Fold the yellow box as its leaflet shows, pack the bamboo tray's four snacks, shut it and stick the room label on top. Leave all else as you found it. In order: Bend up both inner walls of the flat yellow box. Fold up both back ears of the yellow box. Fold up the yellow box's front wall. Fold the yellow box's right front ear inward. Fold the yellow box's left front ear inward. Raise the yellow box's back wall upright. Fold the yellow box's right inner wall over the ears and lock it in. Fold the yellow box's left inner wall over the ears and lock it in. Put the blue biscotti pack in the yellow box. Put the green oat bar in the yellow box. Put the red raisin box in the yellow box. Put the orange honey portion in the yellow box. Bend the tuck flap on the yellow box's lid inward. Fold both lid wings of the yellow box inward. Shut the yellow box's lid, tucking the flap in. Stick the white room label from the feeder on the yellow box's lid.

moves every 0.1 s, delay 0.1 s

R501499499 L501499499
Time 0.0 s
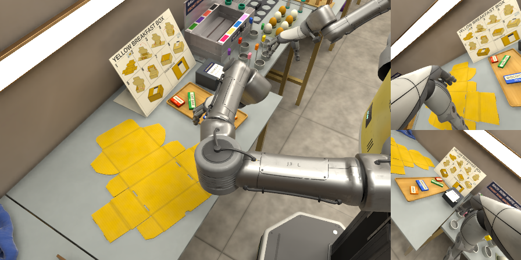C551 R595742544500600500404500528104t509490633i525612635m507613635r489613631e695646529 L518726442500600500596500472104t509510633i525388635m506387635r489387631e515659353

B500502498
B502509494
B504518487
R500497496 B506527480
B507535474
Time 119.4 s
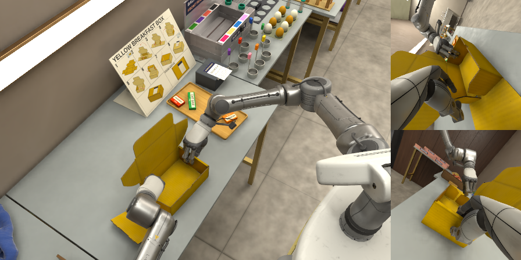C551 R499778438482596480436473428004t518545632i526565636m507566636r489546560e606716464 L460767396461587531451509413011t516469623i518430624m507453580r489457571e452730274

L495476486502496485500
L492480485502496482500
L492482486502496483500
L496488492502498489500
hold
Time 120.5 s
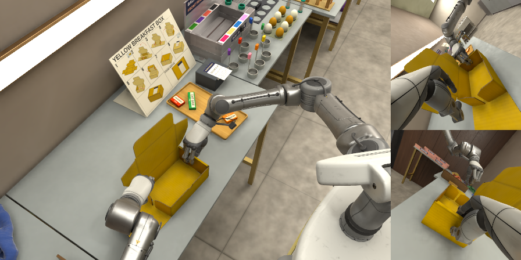C551 R499778438482596480436473428004t518545632i526565636m507566636r489546560e606716464 L458758389483593533461524411018t515473627i518424629m506453588r489457571e449721264

Lt494536507i506465506m500441547
Lm502440529
Li504491498m501467507
Lt499505498m501486500
hold
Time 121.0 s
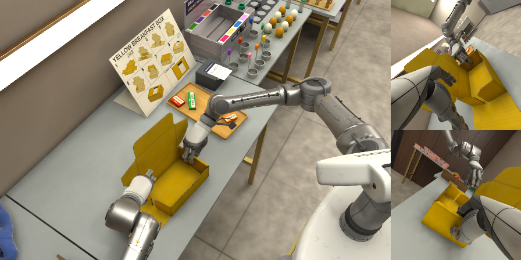C551 R499778438482596480436473428004t518545632i526565636m507566636r489546560e606716464 L458758389483593533461524411103t509508633i525388635m507391635r489457571e449721264

hold
Lt500501500
Rt502509496i498491497
L500499499t501495501i500505501m500502500
L497499491499495497500t501491501i500508501m500505500
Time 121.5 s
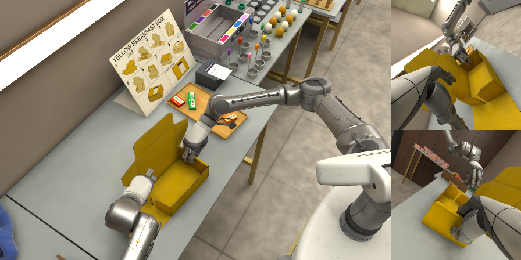C551 R499778438482596480436473428004t518545631i526565636m507566636r489546560e606716464 L458758389483593533461524411104t509509633i525389635m507388635r489457571e449720264

L494499481499489493500t502488501i500511501m500509500
L493499475499485491500t502489500i501511500m500511500
L492499474499485490500t502489500i501511500m500511500
L492500475498485490500t502490500i500511500m500511500
L491501475498485490500t501494500i500511500m500511500
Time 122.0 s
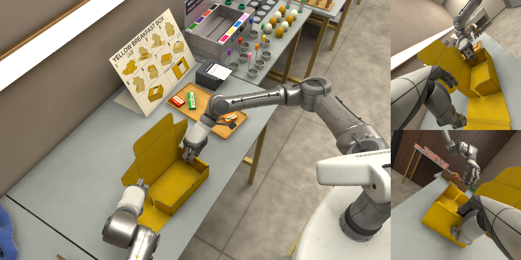C551 R499778438482596480436473428004t518545631i526565636m507566636r489546560e606716464 L454758377491596528487526404071t512492634i526406635m507403635r489457571e453722252

L491503476498484490500t501495500i500505500m500506500
L490504478499484490500t501496500i500504500m500505500
L491506481499484490500t500501500i500501500m500501500
L491506483498485491500t500495500i500504500m500503500r500500499
L492507486498486492500t500499500i500501500m500501500r499500500
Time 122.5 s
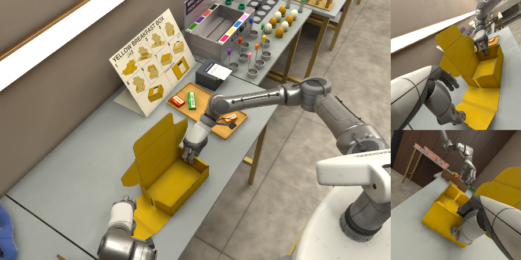C551 R499778438482596480436473428004t518545631i526565636m507566636r489546560e606716464 L450760366501597524519524405059t512487634i526414635m507411635r489457571e459724242

L492508487498487492500t500497500i500501500m500501500r499500500
L492509488499487491500i500499500m500502500r500500501
L491510488499486491500i500499500
L491511489498485491500
L491511489498485491500
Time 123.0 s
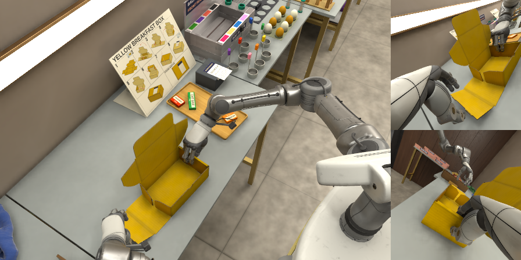C551 R499778438482596480436473428004t518545631i526565636m507566636r489546560e606716464 L445765359511596524545516412055t513485634i526414635m507413635r489457572e463728238

L491511489498485491500
L491511489498486491500
L491511489499486491500
L491511490499486491500
L494508493499490494500
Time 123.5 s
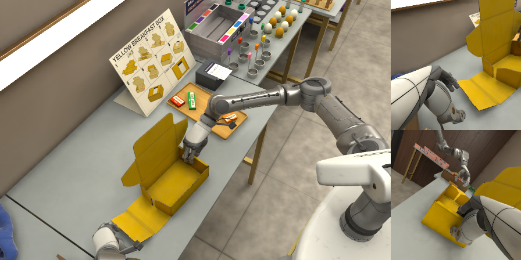C551 R499778438482596480436473428004t518545631i526565636m507566636r489546560e606716464 L441771354521594526568505427055t513485634i526414635m507414635r489457572e467732235

hold
hold
hold
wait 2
L502499501
hold
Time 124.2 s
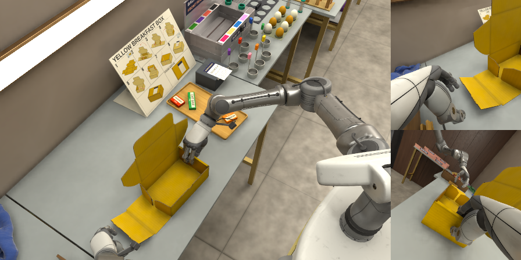C551 R499778438482596480436473428004t518545631i526565636m507566636r489546560e606716464 L440772353522594526571503429055t513485634i526414635m507414635r489457572e468733235

hold
hold
L506510501500499500500
L512521502501499499500
L515526503502499498500
L515524505502498498500
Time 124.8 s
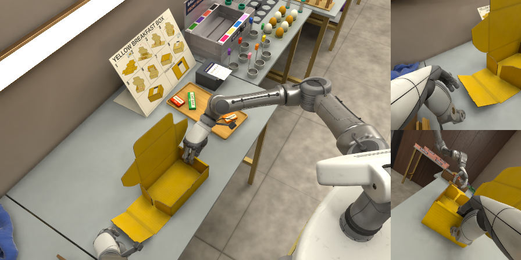C551 R499778438482596480436473428004t518545631i526565636m507566636r489546560e606716464 L443777354523593527571503430055t513485634i526414635m507414635r489457572e471739236

L518520512502499499500
L520514520502500499500
Rt500508497m499491496 L520508524
Rt500508497 L519503523
Rt500508497 L514500517501503501500
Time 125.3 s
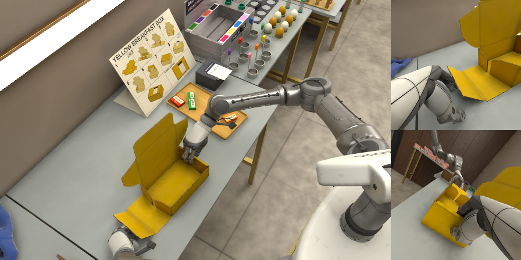C551 R499778438482596480436473428004t518545631i525565635m507566636r489546560e606716464 L452785362525592530572503431055t513485634i525414635m507414635r489457572e476750243

Rt500508497 L508498511504507501500
Rt500508497 L503495505507512502500
Rt500508497 L500492503510516502500i500499500
Rt500508497 L498489503511518502500
Rt500508497 L498488503511518502500i501499500
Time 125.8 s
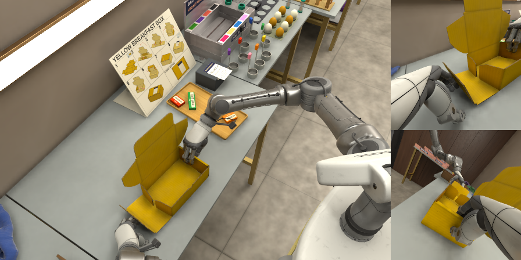C551 R499778438482596480436473428004t518545631i525565635m507566636r489546560e606716464 L455783366528589535558514420055t513485634i525414635m507414635r489457572e472744241

Rt500508497 L500487505511517503500
Rt500509497 L502488508510516504500e475463502
Rt500509497 L503488510510517505500i501498500e472460509
Rt500509497 L503490511510517505500i502496500e470456515
Rt500509496 L502492511509516505500i502495500e472460519
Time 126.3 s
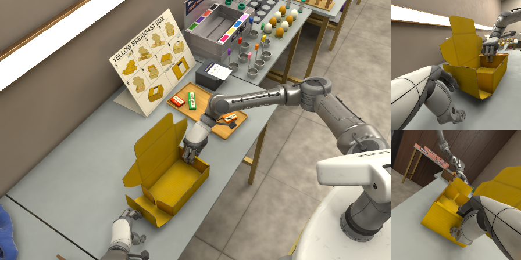C551 R499778438482596480436473428005t518544632i525564635m507565635r489546560e606716464 L455777370534584542530533410053t513485634i525417635m507414635r489457572e459725242

Rt500509496 L502494512508515506500i502494501e484484518
Rt500509496 L503494513509516507500i501493501e499515516
Rt500509497 L505495512510517506500i501493501
Rt500509497 L504496510510514503500
Rt500509497 L504498507509510501500i500495500
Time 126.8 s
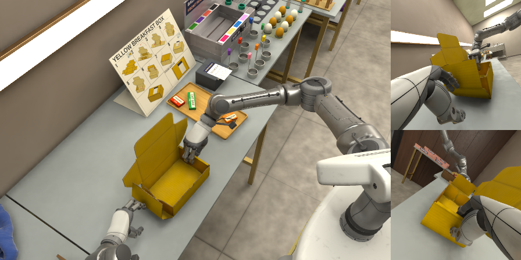C551 R499778438482596480436473428005t518544631i525564635m507565635r489546560e606716464 L456774376537580547501550413055t513485634i527412636m507414635r489457572e458730250

Rt500510497 L503499507509508501500i500497500
Rt500510497 L503500507509508501500i499498500
Rt500510497 L503499509511509501500
Rt500510496 L504499512513511502500i499500500
Rt500510496 L505499515515512503500
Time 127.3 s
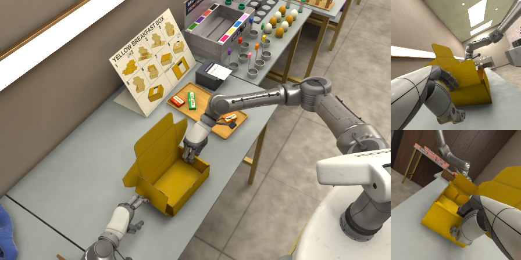C551 R499778438482596480436473428004t518544632i525564635m507565635r489546560e606716464 L457773380543572555487565425056t513485634i526411636m507414635r489457572e464744258

Rt500510496 L507497518515513504500
Rt500510496 L508496520513512506500i501500500
Rt500509496 L510495521511511508500
Rt500510496 L512495521505507507500i501501500e496500525
Rt500510497 L514496518499503504500i500501500m500499500e494495515
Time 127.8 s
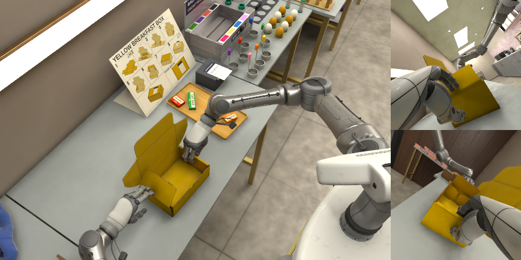C551 R499778438482596480436473428004t518544631i525564635m507565635r489546560e606716464 L461771390548563561466578447055t513485634i526412635m507414635r489457572e466751274

Rt500510497m499492497 L510497512m500498501e495496508
Rt500510497 L505500505499500501500
Rt500510496 Li500501500m500498501
Rt500510496
Rt500510496 L501500500
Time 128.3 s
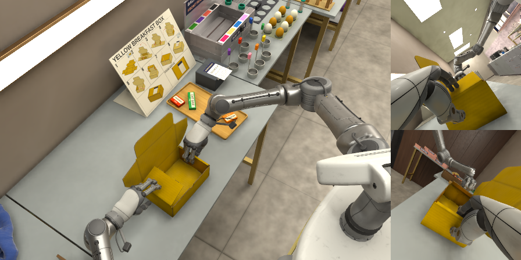C551 R499778438482596480436473428004t518544631i525564635m507565636r489546560e606716464 L464770394547565559463576446055t513485634i526413636m507413635r489457572e465750275

Rt500510496
Rt500510496 L505498503497500502500
Rt500510496 L510497506495500504500
Rt500510496 L510501508m501500500
Rt500510496 L508506507498500502500
Rt500510496 L506509506495500504500m500501500
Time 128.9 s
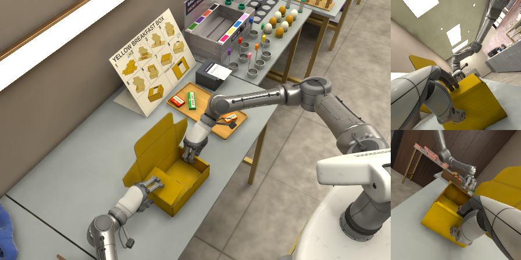C551 R499778438482596480436473428004t518544631i525564635m507565636r489546560e606716464 L467770396545569556461572443056t513485634i526413636m507412635r489457572e464748276

Rt500510496 L505509506490500508500
Rt500510496 L504508505487500511500
Rt500510496 L504506505485500512500
Rt500510496 L504505504484500513500t500501500i499500500m500501501
Rt500510496 L505504505484500514500e481469514
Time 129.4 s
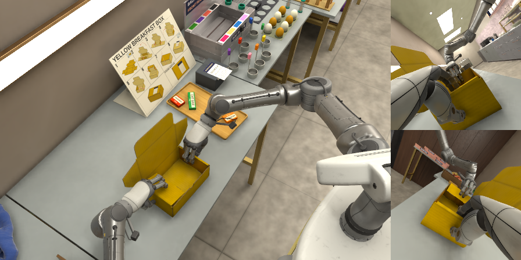C551 R499778438482596480436473428004t518544631i525564635m507565636r489546560e606716464 L468775399533585541451552430055t513485634i526413635m507413635r489457572e456738279

Rt499510496 L505503505484500514500m500501500
Rt499510496 L504503504485500513500m500501500r500500501
Rt499510496 L503502503490500508500
Rt499510496 Li501500500
Rt499510496
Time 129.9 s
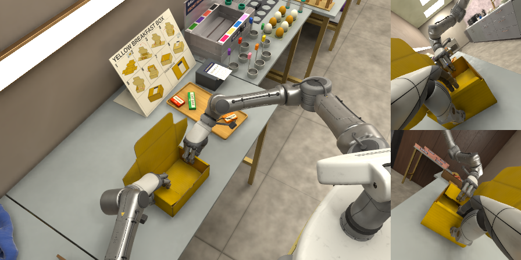C551 R499778438482596480436473428004t518544631i525564635m507565636r489546560e606716464 L469777400515597519443524421056t513485634i525413635m507414636r489457571e450728285

Rt499510496 L500500499500500500500
Rt499510496 Lt500499500i500501500m500501500
Rt499510496 L500500500499500501500t501495500i500505500
Rt499510496 L500499500498500502500t501492500i500508500
Rt499510496 L500499499497500502500t502489500i500511500
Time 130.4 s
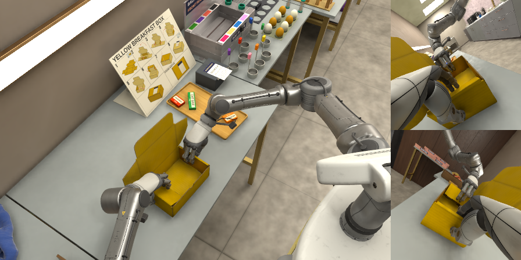C551 R499778438482596480436473428004t518544631i525564635m507565636r489546560e606716464 L469777400514597518443523421052t513483634i526415636m507414636r489457571e450728285

Rt499510496 L500499499497500502500t500495499i499502499m500503499
Rt499510496 L500499499498500502500t500493499i499501499m500504499r500500498
Rt499510496 L500499499498500502500t501489498i499503499m500508499r500500497
Rt499510496 L500499498498500502500t501488498i500506499r500500497
Rt499510496 L500499499498500502500t500488498m500506499r500500497
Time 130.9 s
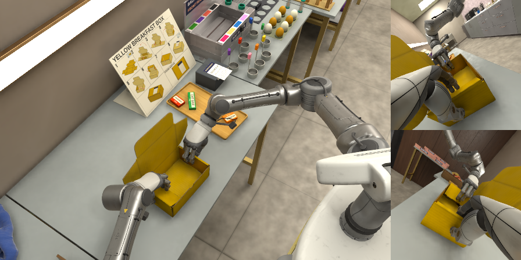C551 R499778438482596480436473428004t518544631i525564635m507565636r489546560e607716464 L469777399511598514442518420044t514479634i525420635m507419635r489457569e449726286

Rt499510496 L500499499497500502500t500488498i500505500m500505499r500499498
Rt499510496 L499499499497500502500t500488498i499505500m500505499r500499498
Rt499510496 L499499499498500502500t500487498i499506500m500506499r500499498
Rt499510496 L499499498498500502500t500486497i499507499m500506499
Rt499510496 L500499498498500502500t499485497i500507499m500506499r500500498
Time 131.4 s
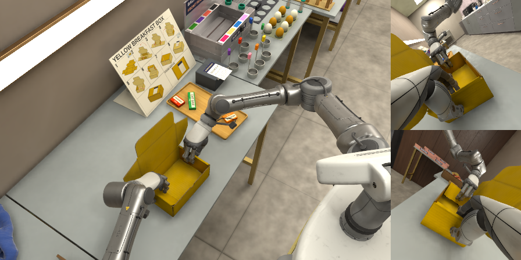C551 R499778439482596480436473428005t518544631i525564635m507565636r489546560e607716464 L468777398508599510442513420031t515472633i525425635m507425634r489456566e449724287

Rt499510497i499493498 L500499499497500502500t499485496i500507498m499507498
Rt499510497 L500499499497500502500t499485496i500507498m499507498r500500499
Rt499510496 L500499499498500502500t498484495i499507498m500507498r500499499
Rt499510496 Lt498484495r500499499
Rt499510496 Lt498483495i499508499m500507499r500499498
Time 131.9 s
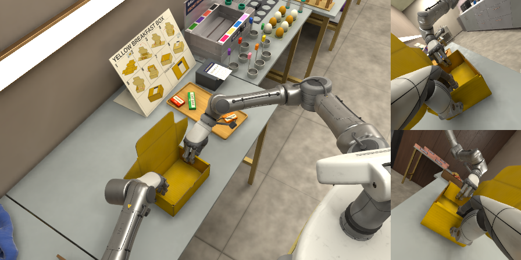C551 R499778439482596480436473428005t518544631i526564635m507565636r489546560e607716464 L468777397504600506441507419021t516467633i525430634m507430634r489455564e448723289

Rt499510496 L500499499t498484495m499507498r500499498
Rt499510496 Lt497486496i500507499m499506498r500499498
Rt499510496 Lt496490498i500504499m500504499r500499498
Rt499510496 Lt495494499i500502500m500502500
Rt499510496 L500499499t496497499i500501500m500501500
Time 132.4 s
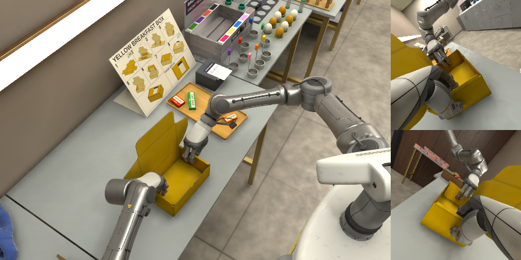C551 R499778439482596480436473428005t518544631i526564635m507565636r489546560e607716464 L468777397504600506442507419020t516467633i526431635m507430634r489453561e448723288

Rt499510496 Lt497498500i500500499m500501500r500501500
Rt499510496 Lt497499500i500500499m500500499r500501502
Rt499510496 L499499499t498500500r500502503
Rt499510496 Lt498500500i500500501r500501504
Rt499510496 L500499499t499500499m500501500r500501504
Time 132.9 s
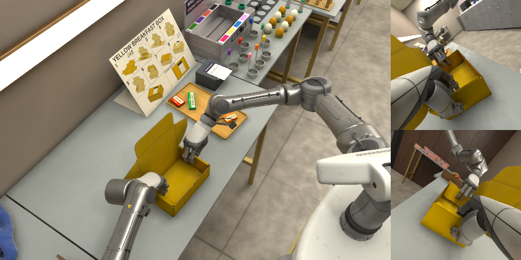C551 R499778438482596480436473428004t518544631i526564635m507565636r489546560e606716464 L467777397504600506442507419025t515469634i526428635m507428635r489455563e448723288

Rt499510496 Lt499500499m500501500r500501504
Rt499510496 L500500499499500500500t500494499i499504499m500503500
Rt499510496 L499502500498500501500t501484495i498509497m500508497r500500501
Rt499510496 L499503500t502474491i498514495m499513495r500499498
Rt499510496 L498502499t502473490i498515495m499514494r500500497
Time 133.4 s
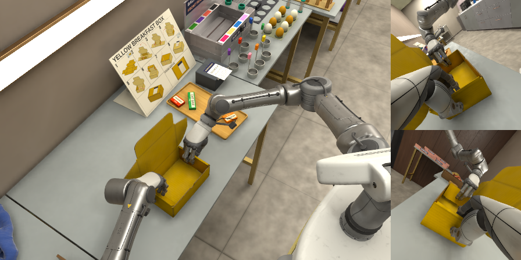C551 R499778438482596480436473428004t518544631i526564635m507565636r489546560e606716464 L467777397503600504441505419020t516466633i525430635m507430635r489456567e448723289

Rt499510496 L498501498t502475491r500499497
Rt499510496 L498500498501500499500t502476491i498514496m499513495r500499497
Rt499510496 L498500498503500498500t501478491m499514494r500499497
Rt499510496 L498499497506500495500t501479491i498515495r500499497
Rt498510496 L498499497509500493500t500480492
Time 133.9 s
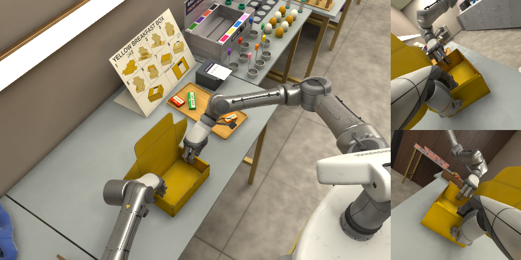C551 R499778438482596480436473428004t518544631i526564635m507565636r489546560e606716464 L466778396505600507441508420013t517461632i526431635m506431635r489454562e449724286

Rt498510496 L498498497512499490500t500480493i498516495m500515494
Rt498510496 L498497497513499490500t500480493
Rt498510496 L498497496513500490500t500480493
Rt498510496 L498498497511500491500t500480492
Rt498510496 L498499498508500493500t499481492i497516494m499516492
